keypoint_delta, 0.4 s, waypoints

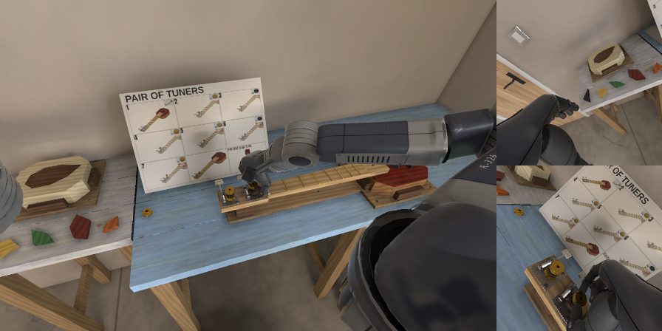R 15 471 416, 0 100 0, -63 0 78, 9, tips 18 30 106, 18 64 108, 7 44 64, -10 41 57, -22 41 52. L -537 303 44, 0 100 0, 53 0 -85, 96, tips 15 12 123, 21 -106 124, 4 -106 125, -13 -107 122, -28 -104 102. Base. Camera 1370, 0 68 73, 100 0 0

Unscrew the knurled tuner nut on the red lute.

R499500502499499517499499486t499504498i501493497m500501499r500502499l500500500 L500500500 B500500500
